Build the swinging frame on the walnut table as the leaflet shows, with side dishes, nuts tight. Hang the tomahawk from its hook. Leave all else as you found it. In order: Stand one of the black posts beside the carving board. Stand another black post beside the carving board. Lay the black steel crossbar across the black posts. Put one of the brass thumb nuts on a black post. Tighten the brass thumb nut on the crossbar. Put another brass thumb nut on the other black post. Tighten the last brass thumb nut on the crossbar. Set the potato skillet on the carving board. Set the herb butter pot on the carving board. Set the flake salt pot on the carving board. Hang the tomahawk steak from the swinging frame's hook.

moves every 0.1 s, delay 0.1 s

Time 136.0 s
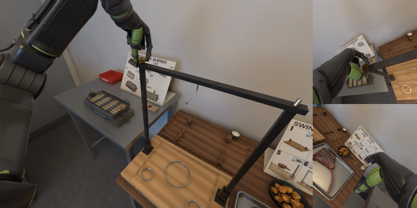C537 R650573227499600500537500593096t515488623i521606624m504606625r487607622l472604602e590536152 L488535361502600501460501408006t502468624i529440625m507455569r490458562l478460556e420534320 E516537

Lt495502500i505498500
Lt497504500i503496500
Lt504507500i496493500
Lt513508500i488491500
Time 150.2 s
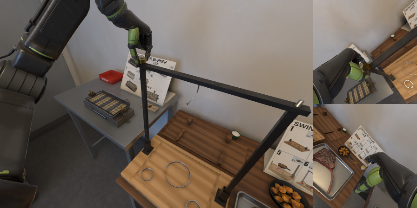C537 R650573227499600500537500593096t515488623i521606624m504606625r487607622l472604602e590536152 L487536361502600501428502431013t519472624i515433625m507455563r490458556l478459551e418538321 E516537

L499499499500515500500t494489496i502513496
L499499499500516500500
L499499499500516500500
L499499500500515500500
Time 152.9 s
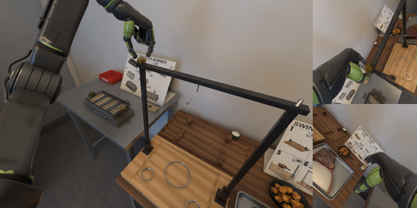C537 R650573227499600500537500593096t515488623i521606624m504606625r487607622l472604602e590536152 L488532361502600500405502469018t517476624i515430625m507456566r490459559l478460553e426540324 E516537

Lm500501506r500501502l500501501
Lt499505501i501494501m499501508
Lt499515502i500483502m499498523l501501500
Lt500525502i506473501m497478544r500500502l501500501
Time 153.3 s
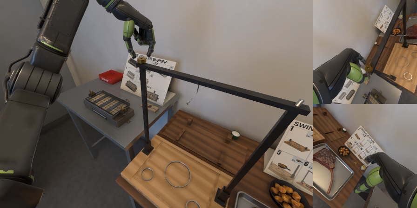C537 R650573227499600500537500593096t515488623i521606624m504606625r487607622l472604602e590536152 L488532361502600500405502469023t515479624i515425626m506457575r490460562l478461555e426540324 E516537

Lt501526499i507475498m497449546r500500502l501500502
Lt500521497i506483497m499442529r500500502
Lt500512497i504492497m503464508r500500502l500500502
Lm503482499r500500502l500500502
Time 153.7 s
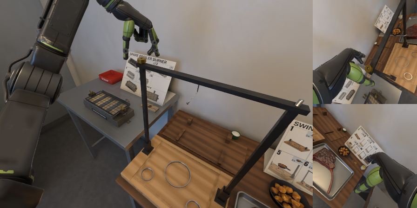C537 R650573227499600500537500593096t515488623i521606624m504606625r487607622l472604602e590536152 L488532361502600501405502469096t515510624i522397625m504401626r490460564l479461558e426540324 E516537

Lm502493499r500500502
Li501497499
hold
hold
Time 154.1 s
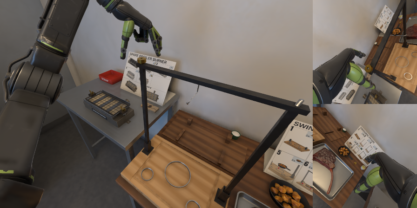C537 R650573227499600500537500593096t515488623i521606624m504606625r487607622l472604602e590536152 L488532361502600501405502469096t515512623i524396625m506394625r490460566l479461559e426540324 E516537

hold
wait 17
L499501500500493500500t500488501i500507500m500508500
L499502500500486500500t500483501i500512500m500513500
L498503499500483500500t500485501i500512500m500513500
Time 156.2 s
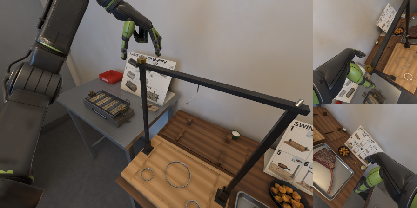C537 R650573227499600500537500593096t515488623i521606624m504606625r487607622l472604602e590536152 L488532361502600501409502459085t515502624i524404626m506401625r490460566l479461559e425540323 E516537

L498502499500483500500t500487500i500511500m500513500
L499502499500483500500t500486500i500513500m500512500
L499502499500483500500t500487500i500512500m500512500
L499502499500483500500t500489500i500512500m500512500
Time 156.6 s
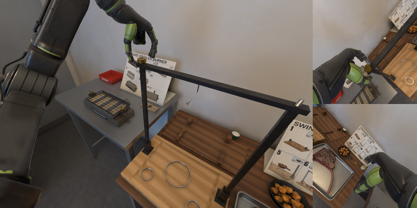C537 R650573227499600500537500593096t515488623i521606624m504606625r487607622l472604602e590536152 L488534361501600501422502437052t515485624i524419625m506417625r490460566l479461559e423541323 E516537

L499502500499483500500t500491500i500512500m500512500
L499503500499483500500t500491500i500512500m500512500
L499503500500483501500t500491500i500512500m500511500
L499502499500483501500t500491500i500511500m500512500e496490496
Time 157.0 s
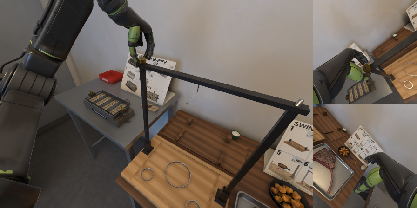C537 R650573227499600500537500593096t515488623i521606624m504606625r487607622l472604602e590536152 L488535361501600500440501420027t515474624i524433626m506432625r490460566l479461559e422540323 E516537

L499502499500484500500t500497500i500501500m500505500e495487495
L498502499500490500500t501493498i499503499m500502499
Lt504478493i498508497m499507496r500500497l500499498
L499501501t505467486i498516494m499514493l501500497
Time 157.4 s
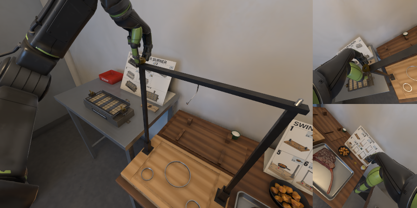C537 R650573227499600500537500593096t515488623i521606624m504606625r487607622l472604602e590536152 L488535361500600500453500412022t514472624i524436625m506434625r490460564l478461558e421536322 E516537

Lt505466485i497518493m499517492r500500497l501500497
Lt505466485i497519493m499518492r500500497l501499498
Lr500500497l501499498
Li497518494r500500497l500500498
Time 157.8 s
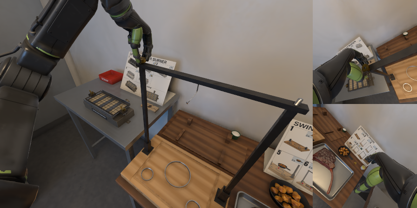C537 R650573227499600500537500593096t515488623i521606624m504606625r487607622l472604602e590536152 L488535361500600500453500412020t514471624i524438625m505434625r490460561l479460555e421536321 E516537

Li497517494r500500497l500500498
hold
Lm501519492r500499497l500499498
hold
hold
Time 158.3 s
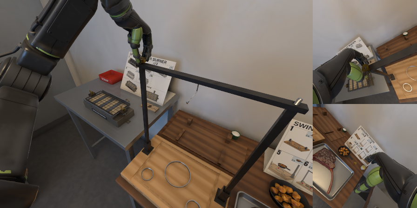C537 R649573227499600500537500593096t515488623i521606624m504606625r487607622l472604602e590536152 L488535361500600500453500412020t514471624i524438625m506434625r490459558l479460552e421536322 E516537

Lr500499499l500499499
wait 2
L499500500500504500500r499499499
L499500500500508500500
L498500500499510500500
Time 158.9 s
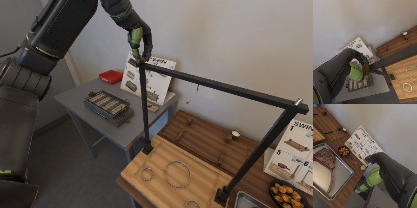C537 R649573227499600500537500593096t515488623i521606624m504606625r487607622l472604602e590536152 L488535361500600500450500414020t515471624i525438625m507434625r490458556l478458551e421537322 E516537

L499500500499511500500
L499500500500511500500
L499500499500511500500
L499500499500511500500
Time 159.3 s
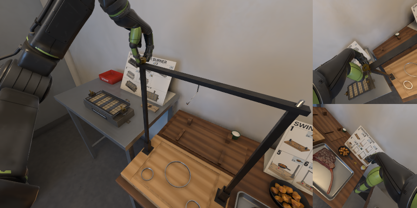C537 R650573227499600500537500593096t515488623i521606624m504606625r487607622l472604602e590536152 L488535361500600500437500422020t519472624i524438625m507436625r490458556l478458551e421538322 E516537

L500500500500510500500t499466485m499516493r500499500
L500500500500506499500
hold
L499500499500501500500
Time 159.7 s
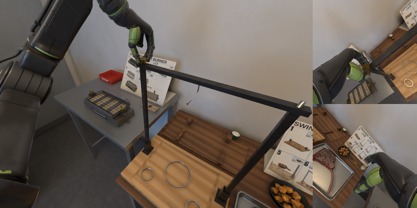C537 R650573227499600500537500593096t515488623i521606624m504606625r487607622l472604602e590536152 L488535361501600500429501430020t520471624i524438625m506437625r490457556l478458551e421539322 E516537

Lt496466485i497518493
hold
L499500499500501500500
L499500499500505500500
L499500499500508500500t495466485
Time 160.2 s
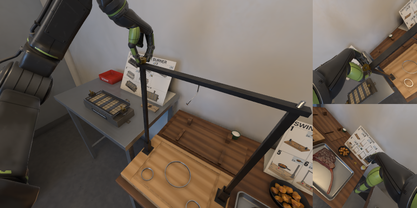C537 R650573227499600500537500593096t515488623i521606624m504606625r487607622l472604602e590536152 L488535361500600500427500432019t520471624i525438625m506436625r490457556l478458551e421539322 E516537

L500500499500507500500
hold
Lt493466485i497517493
hold
